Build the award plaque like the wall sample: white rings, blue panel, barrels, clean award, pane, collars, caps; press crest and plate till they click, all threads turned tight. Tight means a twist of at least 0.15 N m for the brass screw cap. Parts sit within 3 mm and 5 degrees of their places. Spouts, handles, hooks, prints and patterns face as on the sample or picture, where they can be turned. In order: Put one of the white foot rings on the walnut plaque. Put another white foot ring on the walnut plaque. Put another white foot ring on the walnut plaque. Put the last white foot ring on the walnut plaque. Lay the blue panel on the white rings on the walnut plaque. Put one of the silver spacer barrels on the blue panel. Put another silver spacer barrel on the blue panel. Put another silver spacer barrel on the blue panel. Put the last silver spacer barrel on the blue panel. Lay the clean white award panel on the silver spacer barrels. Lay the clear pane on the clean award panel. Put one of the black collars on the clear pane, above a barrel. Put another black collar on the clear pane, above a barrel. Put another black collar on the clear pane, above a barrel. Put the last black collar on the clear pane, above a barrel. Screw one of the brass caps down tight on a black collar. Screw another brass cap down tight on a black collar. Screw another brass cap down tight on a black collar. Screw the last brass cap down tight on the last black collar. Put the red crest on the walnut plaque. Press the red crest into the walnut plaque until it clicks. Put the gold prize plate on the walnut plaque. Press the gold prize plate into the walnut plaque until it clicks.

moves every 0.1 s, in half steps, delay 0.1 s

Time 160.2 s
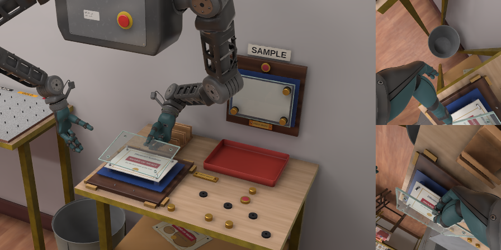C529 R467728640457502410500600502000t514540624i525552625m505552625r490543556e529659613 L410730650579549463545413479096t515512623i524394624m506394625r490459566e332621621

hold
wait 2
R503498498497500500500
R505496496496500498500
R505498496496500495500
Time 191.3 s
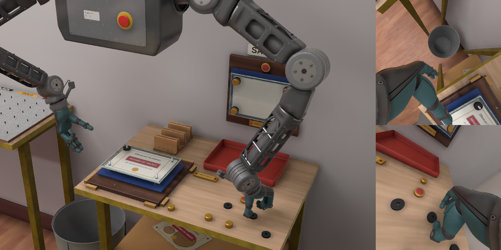C529 R555750569500600500571501570022t516521607i517573608m506543574r490540566e576621550 L410730650579549463545413479096t515512623i524394624m506394625r490459566e332621621

R498526501
R500518500i501495500
R500508500t500502500i500495500
Ri500495500
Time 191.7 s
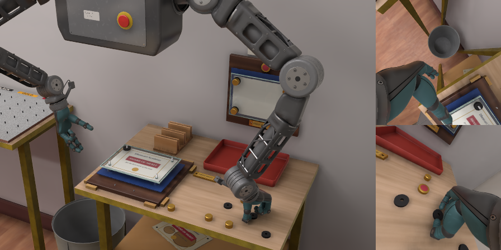C529 R554755569500600500571500570015t517525607i518568608m506543574r490540566e573626550 L410730650579549463545413479096t515512623i524394624m506394625r490459566e332621621

Rt500502500i500495500
R499504498t500501500i500500501
Rt500501499i500499499m500500499r500500499
Rt500504498i500497498m500500497r500500497
Rt500505498i501495498
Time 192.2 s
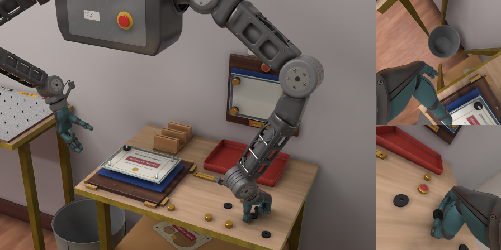C529 R554755569500600500571500570012t517526606i518564607m506543574r490540566e573626550 L410730650579549463545413479096t515512623i524394624m506394625r490459566e332621621

Rm500500497r500500497
R500500500i501493499m500500497r500500497
R498494501m500500497r500500497
R492486503i501493498m500500497r500500497e509492506
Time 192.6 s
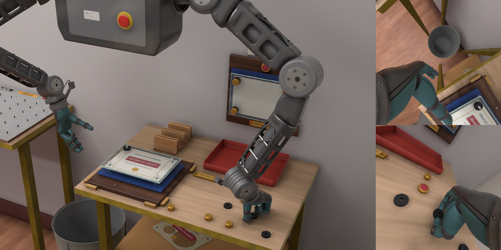C529 R554755569500600500571500570011t517528606i518565607m506543570r490540562e573626550 L410730650579549463545413479096t515512623i524394624m506394625r490459566e332621621

R474474512500496500500
R454466522500492500500t500504498m500500497r500501497
R431456532500488500500
R418450538500486500500m500500497
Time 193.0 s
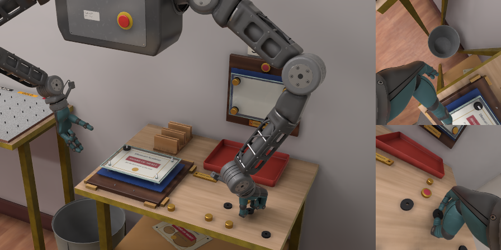C529 R550751572500600500569500572011t517528607i518564608m506544566r490541559e575624551 L410730650579549463544413479096t515512623i524394624m506394625r490459566e332621621

R410444541500486500500m500501498r500501499
R410444541500486500500
R409448542501486502500
R409454542501484502500m500501499r499501499e488520504
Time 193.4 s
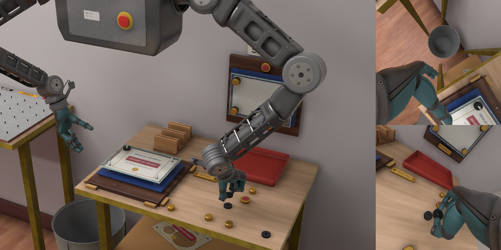C529 R532740579500600500562500578012t518528607i518564608m506544564r490542557e575623550 L410730650579549463545413479096t515512623i524394624m506394625r490459566e332621621

R406464544500484500500e480532507
R402474547500484500500e469544509
R397488546500486500500e459556509
R397496546501486502500
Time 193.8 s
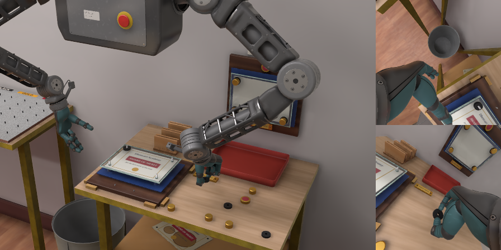C529 R514732588500600500553500584012t518528607i518564608m506545563r489543556e571629551 L410730650579549463545413479096t515512623i524394624m506394625r490459566e332621621

R398500548501486502500
R398500548500484500500
R398500548500484500500e437560523
R398500548500486500500e436558529
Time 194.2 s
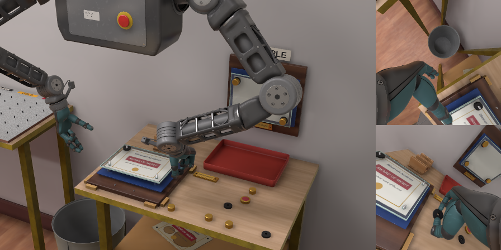C529 R493732597500600500545500589012t518528607i518564608m506545563r489543556e560641553 L410730650579549463545413479096t515512623i524394624m506394625r490459566e332621621

R398500548500486500500e433554531
R397500546500486500500e429550529
R397500546500484500500e426546531
R398500548500484500500e426542534
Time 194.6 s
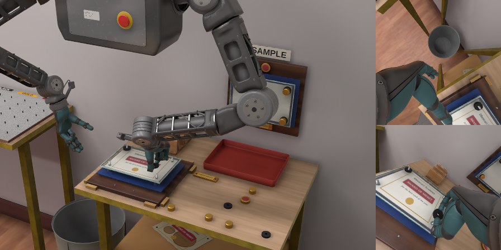C529 R472732606500600500535500594012t518528607i518564608m506545563r489543556e546652559 L410730650579549463545413479096t515512623i524394624m506394625r490459566e332621621

R398500548501486502500e424536538
R400500547500486503500e422532540
R401500545498486501500e422526540
R410500541500486500500e427520536
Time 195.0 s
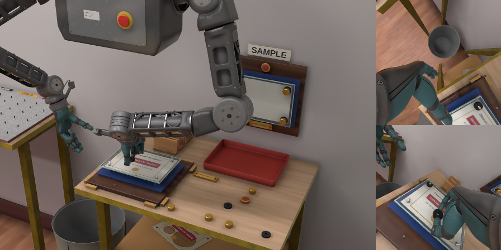C529 R452732616500600500526500597012t518528607i518564608m506545563r489543556e531660566 L410730650579549463545413479096t515512623i524394624m506394625r490459566e332621621

R430498531500490500500e443512528
R459500519
R482500509
R495500504501498502500
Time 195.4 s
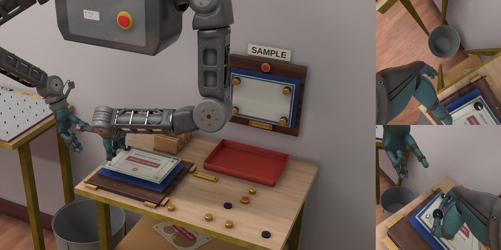C529 R437732622500600500519500598012t518528607i518564608m506545563r489543556e519663572 L410730650579549463545413479096t515512623i524394624m506394625r490459566e332621621

hold
R502500499
hold
hold
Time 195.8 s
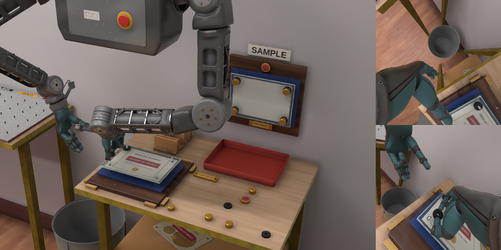C529 R437732623500600500518500598012t518528607i518564608m506545563r489543556e519663572 L410730650579549463545413479096t515512623i524394624m506394625r490459566e332621621

hold
R497510500
R492520499500500503500
R490524500501500504500
R493520500
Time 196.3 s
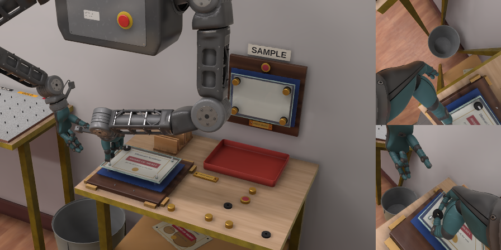C529 R436733622499600500518500598012t518528607i518564608m506545563r489543556e518663572 L410730650579549463545413479096t515512623i524394624m506394625r490459566e332621621

R497518500
R500516500
R500518500
R500518500
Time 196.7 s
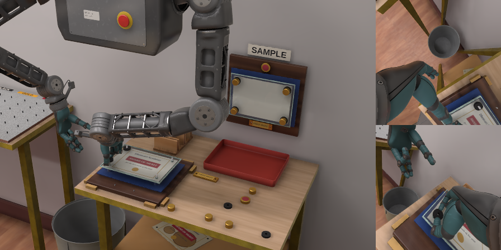C529 R435737622498600501518500598012t518528607i518564608m506545563r489543556e516663573 L410730650579549463545413479096t515512623i524394624m506394625r490459566e332621621

R500518500
R500512500
R500508500
hold
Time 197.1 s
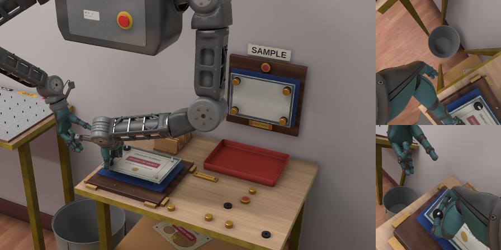C529 R435741622498600501518500598012t518528607i518564608m506545563r489543556e516663573 L410730650579549463545413479096t515512623i524394624m506394625r490459566e332621621

hold
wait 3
Ri501493496
hold
hold
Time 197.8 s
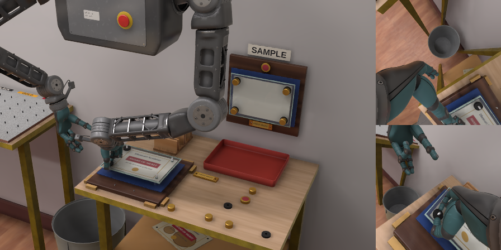C529 R435741622498600501518500598012t518528607i518564608m506545563r489543556e515663573 L410730650579549463545413479096t515512623i524394624m506394625r490459566e332621621

Rt499503498i501494497
Rt500501499i501497499
Rt500499500i500501500
Rt500497500i500503500
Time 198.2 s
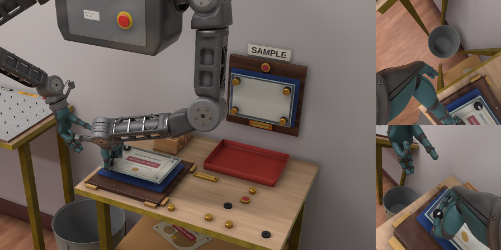C529 R435741622498600501518500598012t518528607i518564608m506545563r489543556e515663573 L410730650579549463545413479096t515512623i524394624m506394625r490459566e332621621

Rt499494502i499505500
Rt499494500i499506500m500499504r500499504
Rt499496500m500498507r500499505
Rm500498507r501499505
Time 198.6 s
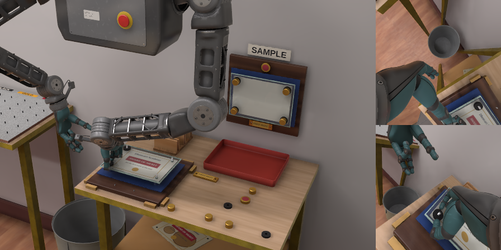C529 R435741622498600501518500598019t517523607i517570608m506545564r489543557e515663573 L410730650579549463545413479096t515512623i524394624m506394625r490459566e332621621

Rt500500499m500500506r501499505
Rm500500505r500499505
R500498500t500501500r500499504
R500492500
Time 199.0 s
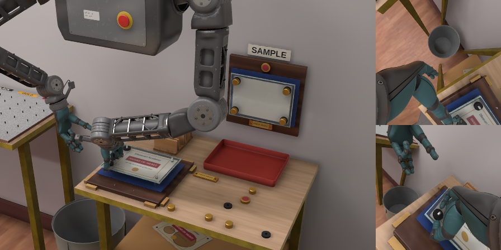C529 R435741622498600501518500598021t517521606i517572608m506543572r490541564e515663573 L410730650579549463545413479096t515512623i524394624m506394625r490459566e332621621

R502482499t500499500i500501500
R521480491500504500500e527498492
R548482481500506500500
R579488468500510500500
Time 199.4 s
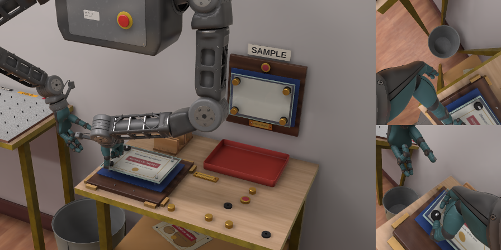C529 R436738622497600501519500598022t517521606i517572608m506543574r490540566e517663572 L410730650579549463545413479096t515512623i524394624m506394625r490459566e332621621

R595490460500512500500
R603494457500512500500e585474463
R604494458499512498500e583470467
R604496458500512497500e580464469
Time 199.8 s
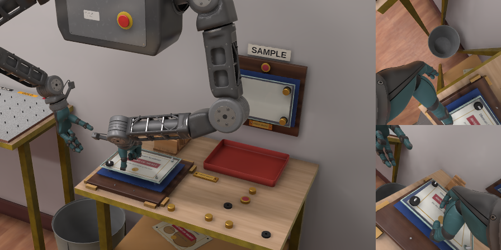C529 R454736615497600501526500597022t517521606i517573608m506543574r490540566e532660565 L410730650579549463545413479096t515512623i524394624m506394625r490459566e332621621

R603496457499514498500e576460467
R604498455500514500500e574456469
R604500458500512500500e571452471
R603500457500512497500e569450475
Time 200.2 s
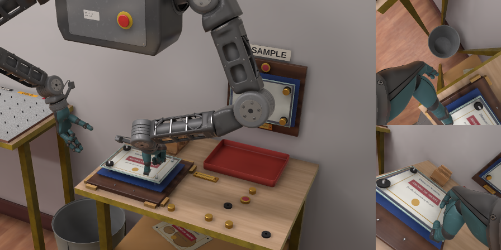C529 R474735606498600500534500594022t517521606i517573608m506543574r490540566e548652559 L410730650579549463544413479096t515512623i524394624m506394625r490459566e332621621

R601500458499512498500
R603504457499514498500
R603506457500514500500
R603514457500512500500
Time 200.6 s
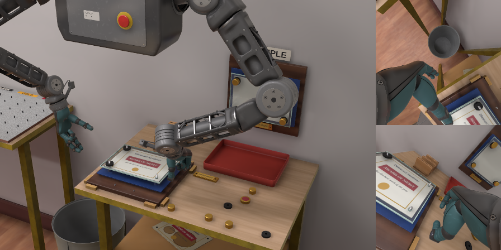C529 R495735598499600500542501591022t517521606i517573608m506543574r490540566e562641554 L410730650579549463545413479096t515512623i524394624m506394625r490459566e332621621

R601520458499512498500e544452494
R600530459499512498500
R595536460499512498500
R595540460499512498500
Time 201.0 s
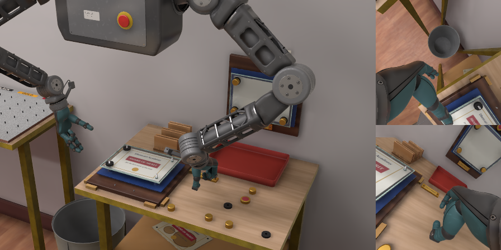C529 R516739589499600500550501587022t517521606i517573608m506543574r490540566e570631552 L410730650579549463544413479096t515512623i524394624m506394625r490459566e332621621

R591538461499512498500
R573530470500510500500
R550520480500508500500
R524512489
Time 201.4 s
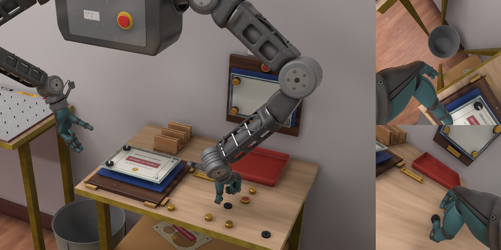C529 R533747582499600499557501582022t517521606i517573608m506543574r490540566e573627551 L410730650579549463545413479096t515512623i524394624m506394625r490459566e332621621

hold
hold
hold
hold
hold
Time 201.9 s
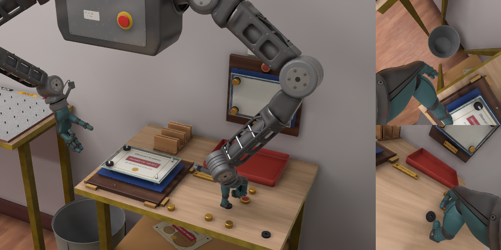C529 R536748581499600499558501581022t517521606i517573608m506543574r490540566e574626551 L410730650579549463545413479096t515512623i524394624m506394625r490459566e332621621

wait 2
R498510504
R496522508
R494530509
R495530506t500505500i500495500
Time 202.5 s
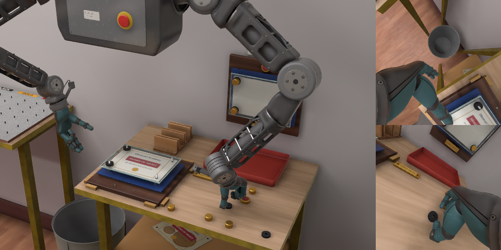C529 R536751582499600499558501581022t517521606i517573608m506543574r490540566e573628552 L410730650579549463545413479096t515512623i524394624m506394625r490459566e332621621

R497524502e490520510
R500518500i500495500
Rt500502500i500495500
Ri500496500
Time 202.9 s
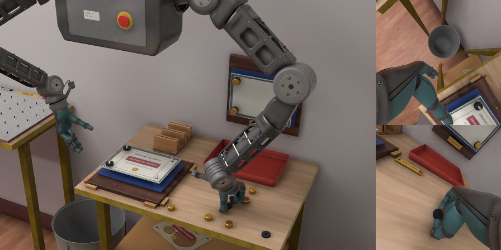C529 R535755582500600500558501581015t517525606i517567607m506543574r490540566e570632553 L410730651579549463545413479096t515512623i524394624m506394625r490459566e332621621

Rt500502500i500496501
Rt500499500i500500501
Rt500501499i500498499m500500499r500500499
Rt501504498i501496498m500500497r500500497
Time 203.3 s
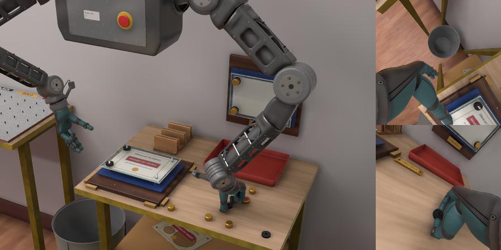C529 R536755582500600500558501581013t517526606i518565607m506543574r490540566e570632553 L410730650579549463545413479096t515512623i524394624m506394625r490459566e332621621

Rt501505498
Rt501505499i501494499m500500497r500500497
R497496500t500505499m500500497r500500497
R496488501m500500497
